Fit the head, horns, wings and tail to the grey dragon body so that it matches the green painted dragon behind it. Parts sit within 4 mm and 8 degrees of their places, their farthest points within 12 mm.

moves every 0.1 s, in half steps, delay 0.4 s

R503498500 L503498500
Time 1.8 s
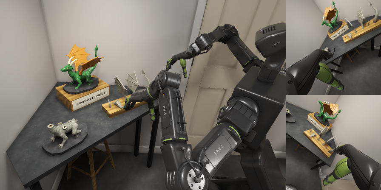C534 R553616483500600500421500562096t515488623i521606624m504606625r487607622l472604602e625569525 L508625400500600500579500438096t515512623i521394624m504394625r487393622l472396602e539615321

hold
Li501500500r500511501l500502501
Li502500500m501500500r500542494l502524507
Li502500500m502500500r502563467l506554496
Lr503551448l507561468
Ll505539455
Ll501511465
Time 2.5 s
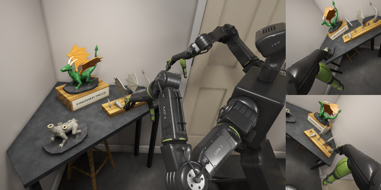C534 R553616483500600500421500562096t515488623i521606624m504606625r487607622l472604602e625569525 L508625400500600500579499438096t515512623i522395624m504394625r487410622l472402605e539615321

Ll500499484
Lr500499495l500499494
hold
Ri501500500r500489501l500498501
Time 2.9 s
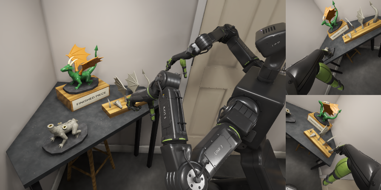C534 R553616483500600500421500562096t515488623i521606624m504606625r487607622l472604602e625569525 L508625400500600500579499438096t515512623i523394624m506394625r490461571l479462566e539615321

Ri502500500m501500500r500458494l502476507
Ri502500500m502500500r502437467l506446496
Rm502500500r503449447l507439468
Rr502477457l505461455
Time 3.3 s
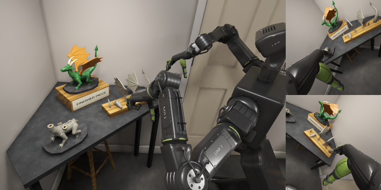C534 R553616483500600500421500562096t515488623i521606624m504606625r487604622l472604603e625569525 L508625400500600500579499438096t515512623i523394624m506394625r490460567l478461560e539615321

Rl501489465
Rr500500496l500500486
Rt500501500i501499500m500499500r500501495l500501493 Lt500499500i501501500m500501500
R503504497t500512501i500485501m500488500 L499500511t500488501i501515501m500512500
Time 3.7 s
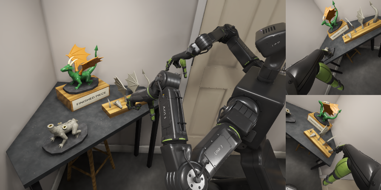C534 R553616483500600500421500562096t515488623i523606624m506606625r490539574l479538577e625569525 L508625400500600500579499438096t515512623i523394624m506394625r490460566l478461560e539615321

R502514493499500501500i500485501 L494508524501496501500i500515501e500462494
R500522492499502501500t500514501i500487500m500488500 L490514531503494500500t500486501i500513500m500512500e487486512
R498534489494504503500t500512500i500489500m500488500 L485520543506488500500t500489500i500512500m500512500e465536539
R494548481487508504500t500513500i500488500m500488500 L478528560511478501500t500488500i500512500m500512500e451566568
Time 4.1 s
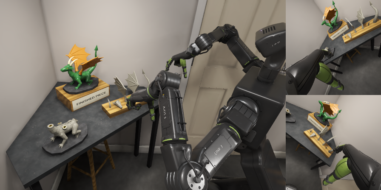C534 R553616483500600500421500562095t515491624i524601625m506603625r490540567l478539560e625569525 L508626401500600500578499438096t515509624i524399625m506397625r490460566l478461560e539613320

R494556478481512506500t500513500i500488500m500488500 L476532567513470499500t500487500i500512500m500512500e453566574
R497558479480514507500t500511500i500495500m500488500 L478530565514468501500t500489500i500505500m500511500
R498558477478514509500t500503500i500495500m500495500 L481526560513468502500t500497500i500503500m500505500
R498556477478514509500t500502500m500495500 L483526556513468502500t500498500m500504500
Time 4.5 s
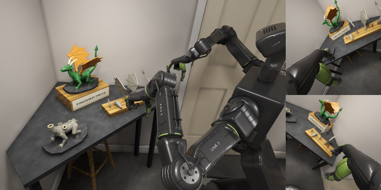C534 R552624480498600495423502564061t515508624i523583625m506586625r490540566l478539559e622572525 L504630410500600504584502446062t515492624i524418625m506414625r490460566l478461560e533617328

R497556479478514509500i500499500m500499500 L483526556515468502500t500498500i500503500l500500499
R496558477478514509500t501511498i500495499m500494498r500500498l501501499 L480528558515468502500t500500499i500501500
R496558477477514507500t500501500i500499500m500499500r500500499l501500500 L480530558514466501500t500494499i500503499m500503499r500500499
R496558477477514507500t499500500i500501500r500500501 L480530558514466501500t500499500i500499500m501500500
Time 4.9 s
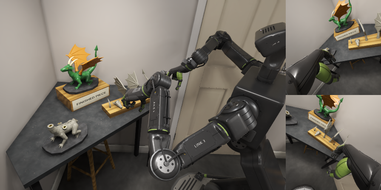C534 R550637475491598481430508571044t515517624i523575625m506576625r490540566l478539559e619581527 L499637424498599514594506468046t515484624i524424625m506423625r490460566l478461560e526628343

R497558479478514509500t499496501r500500501l500500501 L481528557514468501500
R497558479478514509500t500499500i500501500 L481528557514468501500
R497558479478512509500 L481528557513468502500m500499500r500500501
R496558477478514509500 L481530557514468504500
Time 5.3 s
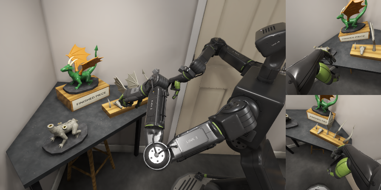C534 R548649469483593466437516576037t515520624i523573625m506573625r490540566l479539559e616592528 L494643437493597523599509493039t515480624i524426625m506426625r490460566l478461559e524636357

R496558477480514507500 L481530557515468502500
R497560476481512506500 L481530557514468501500
R497554479486508505500 L481530557514466501500e509514567
R497542481493504504500 L481532557514466501500
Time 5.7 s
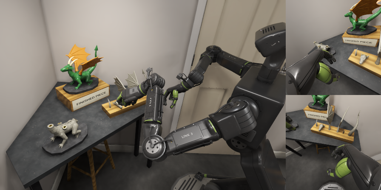C534 R546662464473585454444525579039t515520624i523574625m506574625r490540566l479539560e615605529 L490650450486594531598509518042t515481624i524425625m507425625r490460566l478461559e524643372

R499524487 L481534557515468502500
R500508494 L481534557515468502500
L477540561513472502500
L472546568510478502500
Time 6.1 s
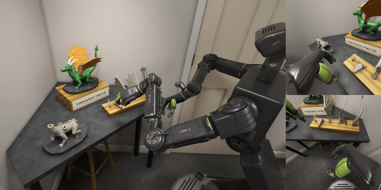C534 R545674459467579448448531579039t515520624i523574625m506574625r490540566l479539560e614616527 L485657463478591536591505542042t515481624i524425625m507424625r490460566l478461559e527646386

L474548558506486500500
L481544541503494500500
L489526521
L497510505
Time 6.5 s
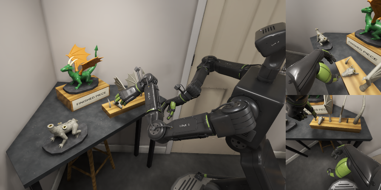C534 R544675458467579448448531579039t515520624i523574625m506574625r490540566l479539560e614618526 L479666476469587539580501560042t515481624i524425625m507424625r490460566l478461559e532648401

hold
hold
hold
hold
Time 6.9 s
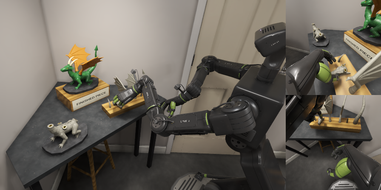C534 R544675459467579448448531579039t515520624i523574625m506574625r490540566l479539560e614617526 L477673483468586539578501562042t515481624i524425625m507424625r490460566l478461559e534648408

R503498500 L501496499
L501494499
hold
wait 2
L498518507500498500500
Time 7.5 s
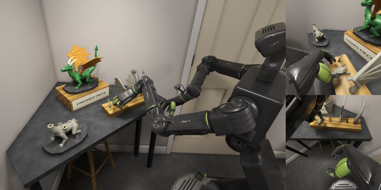C534 R545675459467579448448531579039t515520624i523574625m506574625r490540566l479539560e614617527 L477673483468586539579501562042t515481624i524425625m507424625r490460566l478461559e534648407

L495536515e506496519
L493542519t500495500i500502500m500502500r500500499
L491534516500500500500t500498500i500503500m500503500
L495520507t500496500
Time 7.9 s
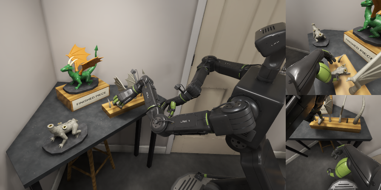C534 R545675459467579448448531579039t515520624i523574625m506574625r490540566l479539560e614617527 L476674483468586539578501562042t515481624i524425625m507424625r490460566l478461559e534648408

Lt500501500i500501500m499500500
Lm499500500
Lt500496500i500505500m500505500
Lm500504500
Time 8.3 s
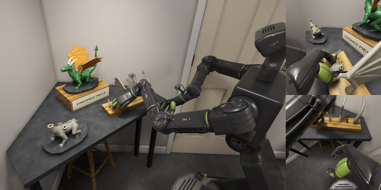C534 R545675459467579448448531579039t515520624i523574625m506574625r490540566l479539560e614617527 L474681487468587538578501563037t515479624i524427625m507427625r490460566l478461559e536647412

Li500505500m500504500
Lt500501500i500505500m500505500
Li500505500m499500500
Li500505500
Li500505500m500499500
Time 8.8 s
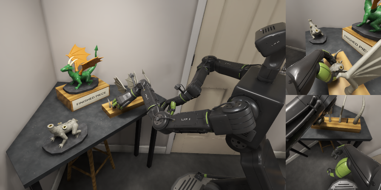C534 R545675459467579448448531579039t515520624i523574625m506574625r490540566l479539560e614617527 L474681486468587539578501562031t515476624i524432625m507429625r490460566l478461559e536647412

Lt500496499i500501499m500502500
Lt501491499i499503499m500504500r500500499l501499499
Lt501488498i499505498m499505499r500500497l501499497
Li499506498m499506498
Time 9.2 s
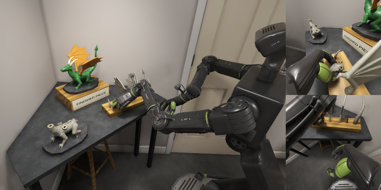C534 R545675459467579448448531579039t515520624i523574625m506574625r490540566l479539560e614617527 L474681486468587539578501562030t515478624i524436626m506430625r490460566l478461559e536647412

Lt501489497i499507498m499507498r500500497l501500497
Lr500500497l500500498
R501496499 Lt501490498i499508498l500500498
Lr500500497l500500498
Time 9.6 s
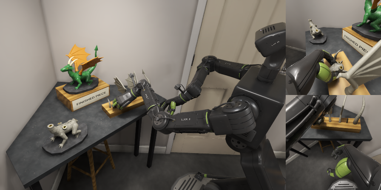C534 R545675459467579448448531579039t515520624i523574625m506574625r490540566l479539560e614617527 L474681486468587539578501562027t515475624i524437625m507430625r490460564l479460557e536647411

L501498499
L501492499r500499497l500499498
L500486500
L500478500t501494499i499507498m500499501l500499498
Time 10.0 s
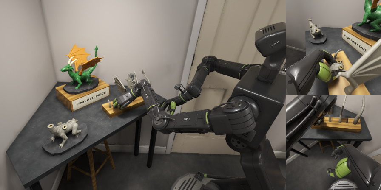C534 R545675459467579448448531579039t515520624i523574625m506574625r490540566l479539560e614617527 L475682487468587539578501562023t515474624i524436625m506437623r490460561l479460555e536647412

L501468499r499499499
L501464499t501492498i499507498l500499499
L503464497t501493499r499499499
L502460493497504497500t501496499i499505499m500498500r500499500
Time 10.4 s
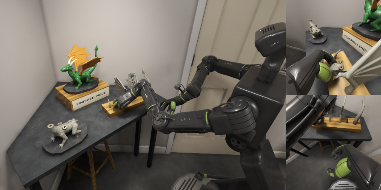C534 R545675459467579448448531579039t515520624i523574625m506574625r490540566l479539560e614617527 L474681487469587538578501563023t515474624i524436626m506436623r491459558l479459552e536647412

L499452490497508494500r500499501l501500501
L498452486495514488500t502496499r500500502l501501502
L498458480492520485500
L497464479492524483500
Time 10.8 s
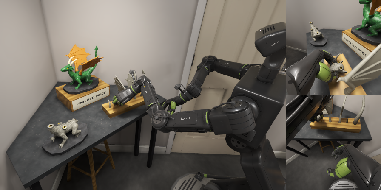C534 R545675458467579448448531579039t515520624i523574625m506574625r490540566l479539560e614617527 L475674486469587538578501562024t514474624i524436625m506435624r490458557l478458551e534645411

L496464477491524481500
L496464477491524481500
L497466476492524483500e477470483
L498470477492520485500
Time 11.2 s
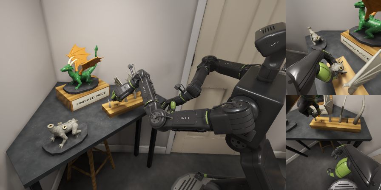C534 R545675459467579448448531579039t515520624i523574625m506574625r490540566l479539560e614617527 L474665483481591537585496553025t514475624i524436626m506434624r490458559l479459553e530641408

R503498500 L498472477495514488500
L501482486497508494500
hold
L503498500500500500500
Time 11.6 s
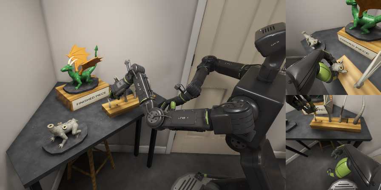C534 R545675459467579448448531579039t515520624i523574625m506574625r490540566l479539560e614617527 L473658478500594533592487538025t514475624i524436626m506434624r490458559l479459553e525635404

hold
B501501500
L503496500 B505505503
Lt503496499r500500501l500500501 B512514507
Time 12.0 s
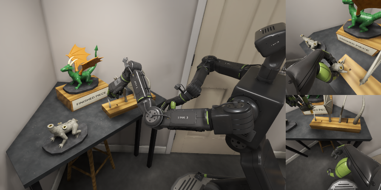C534 R545675459467579448448531579039t515520624i523574625m506574625r490540566l479539560e614617527 L473656475505595531593484533025t514475624i524436626m506434624r490458559l479459553e524634403

B520524512
B528533517
B535541521
B539546523
B541548523
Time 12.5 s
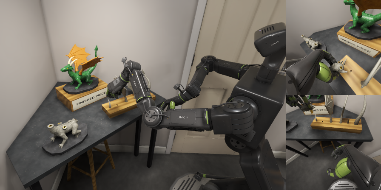C534 R540674457467578447446531579039t515519624i523574625m506574625r490540566l479539560e605617525 L469655473504595531593485535026t515476624i524436626m506434624r490458559l478459553e518634400

B541548524
B539546523
Lt500495500 B536543522
B531537519
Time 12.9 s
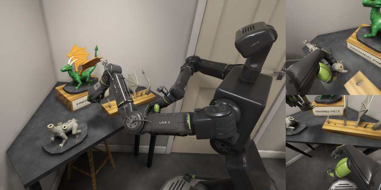C534 R513675445471579445442531575039t515520624i523574625m506574625r490540566l479539560e573617517 L441656457503595531590484541026t516476624i524437626m506434624r490458560l478459554e495634387

B524528514
B516518509
L511492506 B507508504
hold
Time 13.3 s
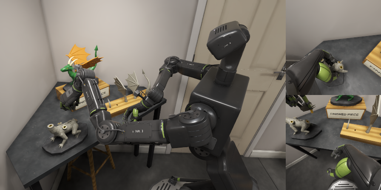C534 R487675431475579444437531571039t515520624i523574625m506574625r490540566l479539560e543617508 L414656438501595531587484546026t515476624i524437626m506434624r490458560l478459554e473634372

hold
hold
hold
hold
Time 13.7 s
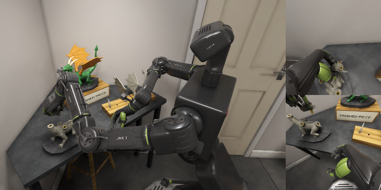C534 R478675426476579443435531570039t515520624i523574625m506574625r490540566l479539560e536617505 L404656431500595531586484548026t515475625i524437626m506434624r490458560l478459554e468634368

hold
hold
hold
hold
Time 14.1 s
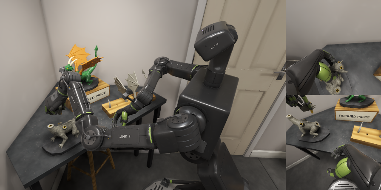C534 R479675426476579443435531570039t515519624i523574625m506574625r490540566l479539560e536617505 L405656431500595531586484548026t515475625i524437626m506434624r490458560l478459554e468634369

R483492508501498501500 L502488487501508501500
R460486515504496502500 L500480473504516502500
R436478522510492502500 L499478466507526505500
R424472523515488502500 L500482470507532505500
